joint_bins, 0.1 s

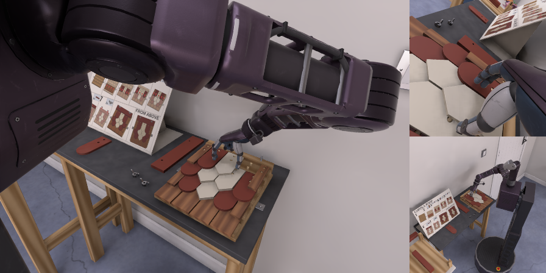R joints 53 68 -84 89 119 -43 -68, 418 -272 71, -7 5 -100, 40 92 2, 64, tips 12 2 104, 20 77 105, 6 80 106, -8 34 53, -18 33 47. Torso joints 768. Base. Camera -153 -272 475, 86 11 -50, 16 -98 6

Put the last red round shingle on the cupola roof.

131 127 127 134 122 130 138 199 128 128 128 128 128 128 128 127 128 128 128 128 128 128 128 128 128 128 128
